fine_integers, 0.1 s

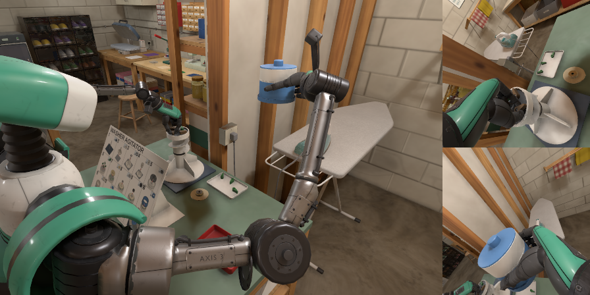R 625 -152 523, 8 93 -37, 100 -9 -1, 91, tips 15 -11 123, 20 96 126, 3 95 126, -13 93 122, -28 94 107. L 563 320 232, 9 15 -98, -85 53 0, 2, tips 15 -32 125, 16 -54 126, 6 -43 69, -10 -41 62, -21 -40 55. Base. Camera -12 -542 738, 61 61 -50, 71 -71 0
62452,-15181,52288,-15608,-14161,-10472,9119,1497,-1080,12344,2012,9562,12618,342,9515,12615,-1293,9303,12229,-2784,9408,10732,56337,32013,23187,-14405,26121,1329,212,1483,-3162,12456,1641,-5411,12588,639,-4338,6913,-979,-4062,6157,-2141,-4013,5533,0,0,0

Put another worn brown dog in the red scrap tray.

62411,-15181,52341,-15603,-14157,-10478,7621,1647,2422,12741,1986,7565,12722,462,8312,12566,-1279,8991,12252,-2783,9491,10740,56250,32099,24046,-14406,26120,1326,0,1583,-3762,12256,1734,-4865,12398,639,-4438,6813,-979,-4162,6057,-2114,-4033,5510,2,1,0
